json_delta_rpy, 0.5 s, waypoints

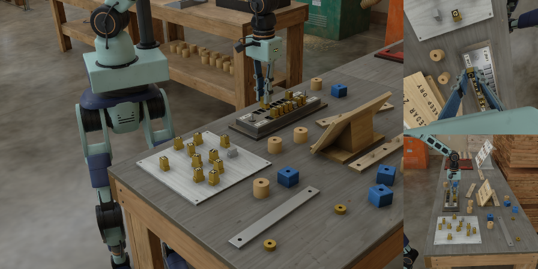R 411 382 113, 1 -1 -100, -94 -34 0, 19. Base. Camera 1637 -174 704, -85 24 -47, 31 95 -7

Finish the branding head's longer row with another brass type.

{"arm": {"position": {"x": -8.2, "y": 18.0, "z": -35.2}, "rotation": {"roll": 0.6, "pitch": 0.1, "yaw": 0.9}, "grip": 0.08}, "base": {"forward": 0.0, "left": 0.1, "turn_left": 0.0}}
